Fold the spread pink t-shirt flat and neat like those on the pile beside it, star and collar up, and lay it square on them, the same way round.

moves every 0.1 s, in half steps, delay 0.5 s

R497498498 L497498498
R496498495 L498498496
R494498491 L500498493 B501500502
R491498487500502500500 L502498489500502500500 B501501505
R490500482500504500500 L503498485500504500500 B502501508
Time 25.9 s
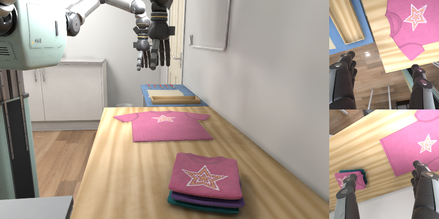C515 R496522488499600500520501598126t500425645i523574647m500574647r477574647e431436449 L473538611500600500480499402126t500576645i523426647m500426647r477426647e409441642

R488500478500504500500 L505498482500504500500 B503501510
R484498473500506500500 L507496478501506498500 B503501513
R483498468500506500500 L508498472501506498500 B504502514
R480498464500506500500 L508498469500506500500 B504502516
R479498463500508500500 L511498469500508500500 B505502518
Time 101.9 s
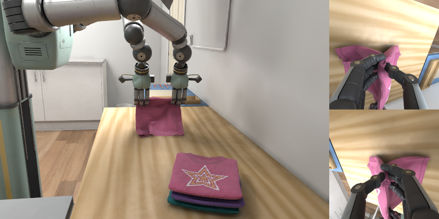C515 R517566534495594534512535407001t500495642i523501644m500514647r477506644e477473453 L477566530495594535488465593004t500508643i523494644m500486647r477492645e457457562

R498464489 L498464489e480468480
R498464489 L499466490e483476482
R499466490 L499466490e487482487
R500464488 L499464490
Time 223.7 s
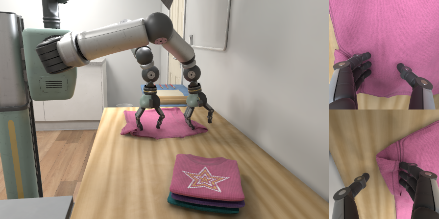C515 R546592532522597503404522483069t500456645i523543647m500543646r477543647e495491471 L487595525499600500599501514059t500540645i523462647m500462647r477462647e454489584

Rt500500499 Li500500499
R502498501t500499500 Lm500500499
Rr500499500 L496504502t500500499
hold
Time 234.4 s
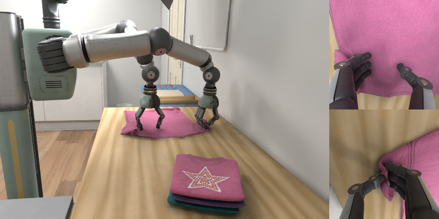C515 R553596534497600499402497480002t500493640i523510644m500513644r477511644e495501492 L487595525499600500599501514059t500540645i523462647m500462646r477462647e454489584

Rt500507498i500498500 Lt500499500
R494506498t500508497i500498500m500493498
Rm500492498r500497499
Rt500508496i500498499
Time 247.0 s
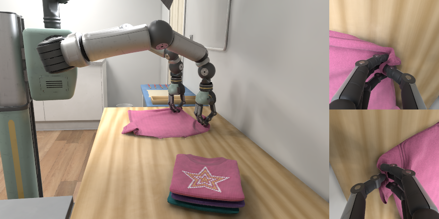C515 R551589533506600501402506482000t500495642i523501643m500513647r477503643e496494480 L521592589507600501598493518000t500504644i523502644m500486648r477505643e449492613

R476472497502500489500m500486495 L491492499501500487500
R476472497502500489500i500499499r500498499 L491492499501500487500
R474474495502500489500t500511494i500498499 L493490500501500487500
R471480493503500488500 L491492499503500485500
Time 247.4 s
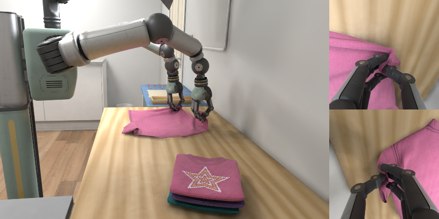C515 R547584533513599502402514483000t500495642i523501644m500513647r477502644e495489472 L520589589516599503597483517000t500504644i523502644m500486648r477506643e445489619

R467484493501500487500i500499500 L489494498503500485500
R464486493501500487500 L488496497503500485500
R463486495502500489500 L488494500503500485500
R463486495502500489500 L488496500503500485500
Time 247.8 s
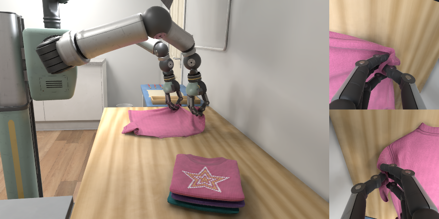C515 R542578532522598504404522483000t500495643i523500643m500513647r477502644e493485465 L519588589527596504595473516000t500503644i523502644m500486648r477506643e442487624

R464488493503500488500 L488496500503500485500
R464488493503500488500e493490488 L489496498504500486500
R467488493502500489500e492486495 L489496498503500488500
R479492496500500493500 L492496497501500491500
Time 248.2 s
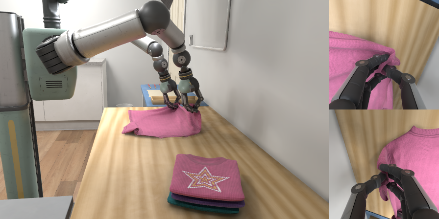C515 R535574530532595506407532483000t500495643i523499643m500513647r477501643e492483459 L517586588539592506591461516000t500503644i523503644m500486649r477506643e439486628

R491496499
hold
hold
hold
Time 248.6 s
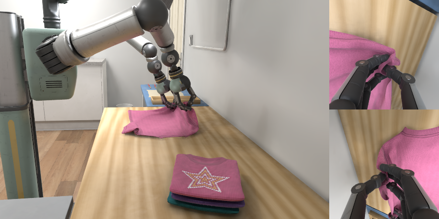C515 R528572529540591507410541484000t500495643i523499643m500513647r477501643e490480456 L516586588548587508586451515000t500503644i523503643m500486649r477506643e437486631

L497498501
hold
hold
L497498501
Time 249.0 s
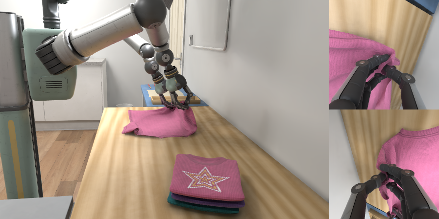C515 R527571529541591507411542484000t500495643i523499643m500513647r477501643e490479456 L516586588549587508585450515000t500503644i523503643m500486649r477506643e436486631

hold
L497498501
hold
hold
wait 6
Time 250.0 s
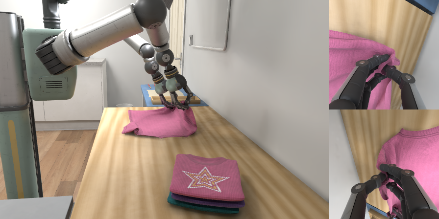C515 R527571529541591507411542484000t500495643i523499643m500513647r477501643e490479456 L515586588549587508585450515000t500503644i523503643m500486649r477506643e436486631

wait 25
R485502497502500494500 L496498500502500494500
R473506494502500489500 L491500499503500488500
R468508494502500489500 L489500498503500488500
R469508497502502489500 L489498498501500487500
R469508497502502489500 L491498499503500485500
R469508497501500491500 L490500501504498486500
R469508497501500491500 L489500498504498486500e503502499
R470510495502500489500 L491500496501500487500e500500500
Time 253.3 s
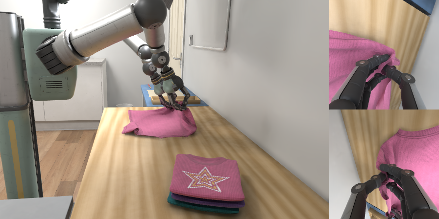C515 R522573528547588508414548485000t500495643i523499643m500513647r477501643e490480455 L514585588556582509581443514000t500503644i523503643m500486649r477506643e436486632

R472514496502500489500 L491500499500500488500e499502502
R473518497501500491500 L490502501502500489500e500508504
R473522497503500492500e502494534 L491500499502500489500e502510504
R474524495503500492500e495482544 L489502498501500491500
